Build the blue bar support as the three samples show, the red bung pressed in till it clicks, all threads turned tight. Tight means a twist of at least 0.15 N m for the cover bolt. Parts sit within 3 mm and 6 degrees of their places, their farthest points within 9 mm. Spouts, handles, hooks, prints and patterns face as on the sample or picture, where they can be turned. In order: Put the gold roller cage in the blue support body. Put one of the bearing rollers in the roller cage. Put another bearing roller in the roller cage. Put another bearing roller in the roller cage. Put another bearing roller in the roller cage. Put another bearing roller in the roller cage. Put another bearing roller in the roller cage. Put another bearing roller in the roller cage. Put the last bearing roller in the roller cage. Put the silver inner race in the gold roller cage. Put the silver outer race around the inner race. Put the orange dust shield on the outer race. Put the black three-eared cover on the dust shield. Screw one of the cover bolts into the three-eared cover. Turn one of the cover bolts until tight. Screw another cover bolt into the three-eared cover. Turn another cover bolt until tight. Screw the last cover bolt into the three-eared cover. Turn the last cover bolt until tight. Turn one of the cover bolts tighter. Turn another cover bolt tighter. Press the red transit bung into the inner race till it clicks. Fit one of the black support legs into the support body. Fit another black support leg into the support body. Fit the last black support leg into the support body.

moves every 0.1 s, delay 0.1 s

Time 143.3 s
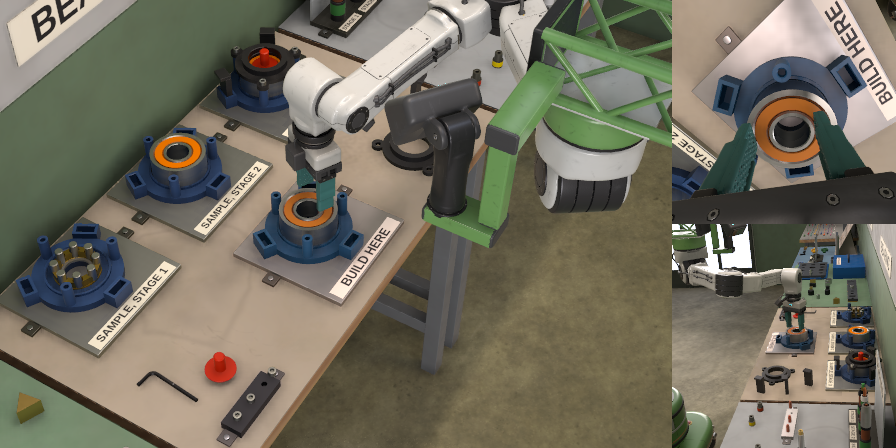C547 R491822566500600500550500413057e568747601

R537496542e552493503
R538501542e550497500
R538504542e546498497
R537506542e543500495
R537508542e541503494
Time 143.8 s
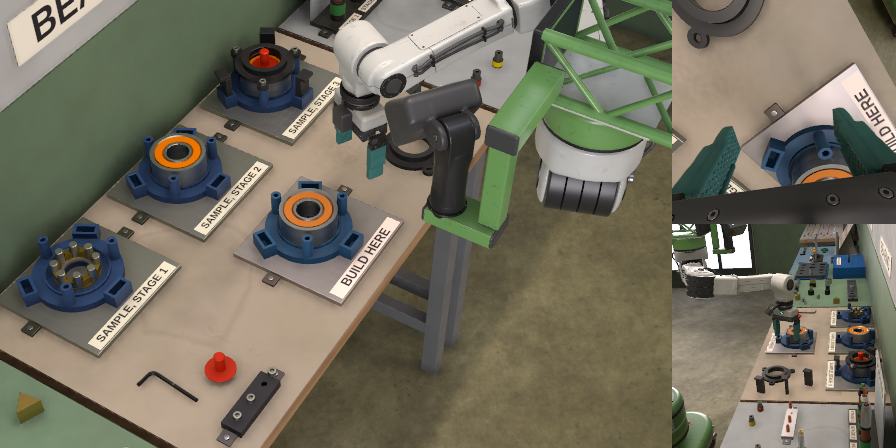C547 R512821589500600500550500413094e593744601

R537511541e538504493
R537514541e535505492
R535516540e530507492
R530518534
R523520527
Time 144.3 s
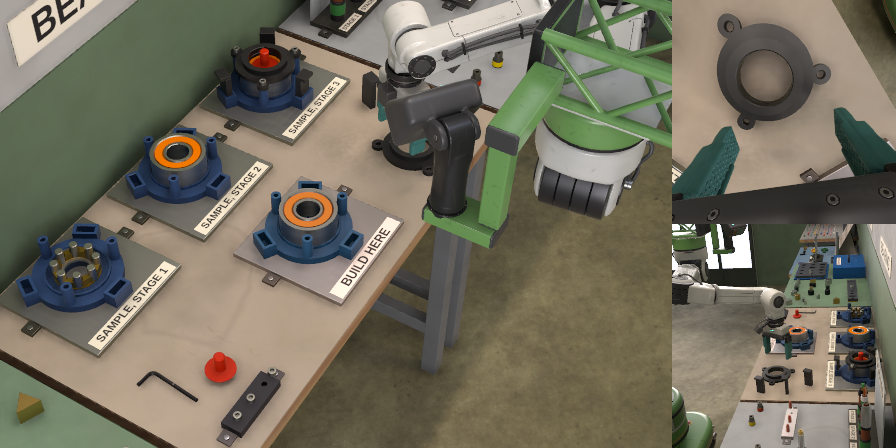C547 R531828610500600500550500413094e612746597

R514518516
R507513508
R502507502
hold
hold
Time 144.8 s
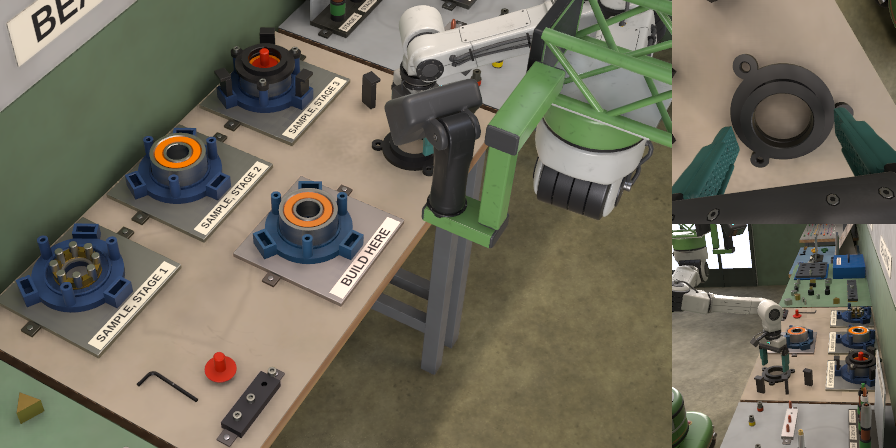C547 R536835616500600500550500413094e616751596

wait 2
R500503500
R500506501
R500510500
R500513500
R499512500
